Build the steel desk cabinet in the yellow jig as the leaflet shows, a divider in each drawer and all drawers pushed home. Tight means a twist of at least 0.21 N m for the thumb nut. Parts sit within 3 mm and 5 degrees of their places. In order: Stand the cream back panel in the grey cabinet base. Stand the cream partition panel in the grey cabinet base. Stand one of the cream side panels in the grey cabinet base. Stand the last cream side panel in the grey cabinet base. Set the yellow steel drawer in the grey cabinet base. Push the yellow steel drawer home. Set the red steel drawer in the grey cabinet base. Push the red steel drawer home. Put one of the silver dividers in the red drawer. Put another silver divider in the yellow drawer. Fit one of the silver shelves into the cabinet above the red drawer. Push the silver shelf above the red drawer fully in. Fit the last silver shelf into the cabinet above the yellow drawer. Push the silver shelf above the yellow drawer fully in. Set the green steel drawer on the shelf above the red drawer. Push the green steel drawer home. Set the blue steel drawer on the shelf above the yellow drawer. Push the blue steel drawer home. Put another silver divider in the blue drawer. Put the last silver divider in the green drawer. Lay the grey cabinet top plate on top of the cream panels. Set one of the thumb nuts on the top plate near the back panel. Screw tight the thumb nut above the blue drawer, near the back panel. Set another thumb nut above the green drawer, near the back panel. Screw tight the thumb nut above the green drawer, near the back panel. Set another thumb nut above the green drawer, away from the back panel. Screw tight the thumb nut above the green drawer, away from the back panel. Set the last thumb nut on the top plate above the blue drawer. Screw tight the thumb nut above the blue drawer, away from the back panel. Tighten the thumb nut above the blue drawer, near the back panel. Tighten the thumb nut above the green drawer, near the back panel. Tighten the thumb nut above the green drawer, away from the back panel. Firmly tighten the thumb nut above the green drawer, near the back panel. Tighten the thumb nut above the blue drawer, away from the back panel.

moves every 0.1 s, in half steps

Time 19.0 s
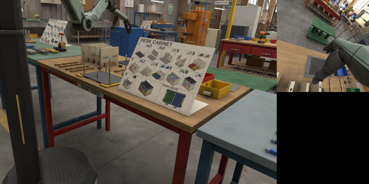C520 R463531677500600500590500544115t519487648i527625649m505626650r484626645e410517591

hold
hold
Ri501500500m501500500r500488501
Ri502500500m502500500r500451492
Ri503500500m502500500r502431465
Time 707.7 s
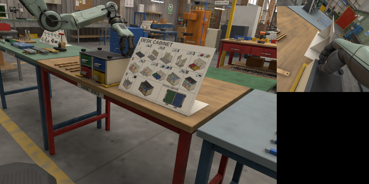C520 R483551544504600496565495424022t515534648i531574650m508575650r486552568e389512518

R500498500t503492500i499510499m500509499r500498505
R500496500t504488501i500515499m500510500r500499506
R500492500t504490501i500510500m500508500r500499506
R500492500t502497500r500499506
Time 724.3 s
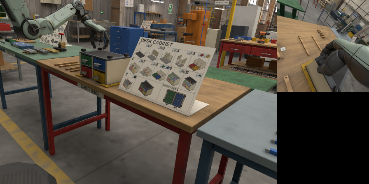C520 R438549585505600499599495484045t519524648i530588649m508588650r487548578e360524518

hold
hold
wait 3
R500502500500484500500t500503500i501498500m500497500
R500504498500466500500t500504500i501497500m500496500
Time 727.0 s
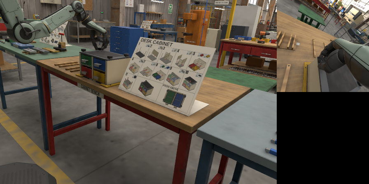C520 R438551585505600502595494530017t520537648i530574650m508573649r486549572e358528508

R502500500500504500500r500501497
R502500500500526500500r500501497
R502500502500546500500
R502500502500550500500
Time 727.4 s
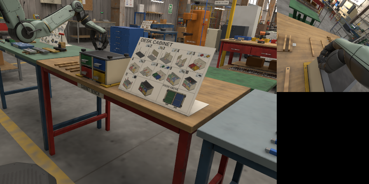C520 R438551585505600501599495512016t517538648i531573649m507573650r486551568e358527511

R502498500500544500500
R502498498498534500500t510539483i496483493m500480490r500501500
R502498498498526500500
R502498498500514500500t514539483
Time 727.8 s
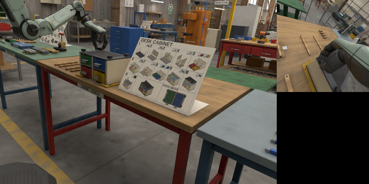C520 R438551585505600499599495485015t512539647i531572649m507574650r486551568e360524518

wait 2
Rt516539483i496483493
hold
Rt517539483
hold
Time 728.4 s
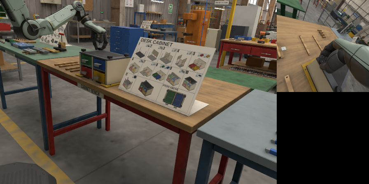C520 R438551585505600499599495484015t512539647i531572649m507574650r486552568e360524518

hold
Rt509521494i498491497m500489496
R501496496t499500500i500499500m500499500
Ri500501500m500501500
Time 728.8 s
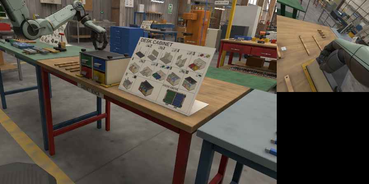C520 R438551585505600499599495484017t512537648i532572649m507575650r486552568e360524518

Rt500500499
Rt501500499i499501499m500501499
Ri499501500
Rt501496500i500504500m500504500r500500501
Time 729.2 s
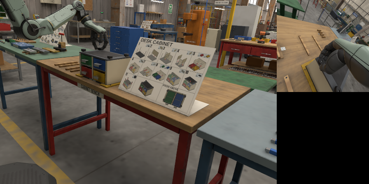C520 R438551585505600499599495484022t512535647i531575649m507576650r486552568e360524518

R500498500t505492501i500510500m500508500r500498505
R500496500t506489501i499514500m501510500r500499506
R500494500t505492501i499509501m501508500r500499506
R500492500t503496500r500499506
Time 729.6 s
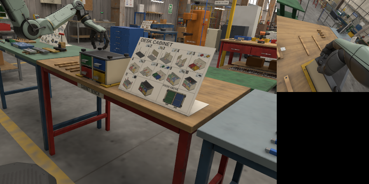C520 R438550585505600499599495484045t518524649i530589650m508587650r486550575e361524518

R500492500i500499500r500498505
Rt501500500
Rr500500502
Rr500500501
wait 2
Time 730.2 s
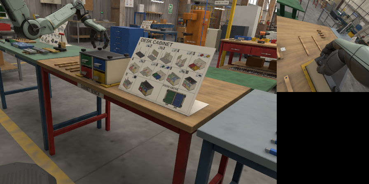C520 R438549585505600499599495484045t519524648i530587650m508588650r486548580e361524518

R500478500
R495456495500498500500
R476460472500484500500
R455478448500468500500
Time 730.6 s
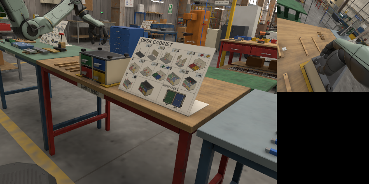C520 R435542581505600500600495492045t519524648i530587650m508588650r486548580e360525517

R440492430500460500500
R432500426500458500500
R437512429500458502500
R448522441498464502500
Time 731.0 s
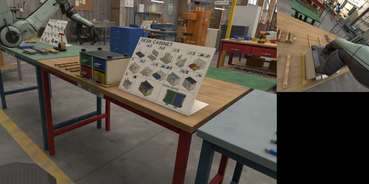C520 R421543566505600502597494524045t519524648i530587650m508588650r486548580e347532497

R469534465498478500500
R487542488
R498530498
R500510500500500502500
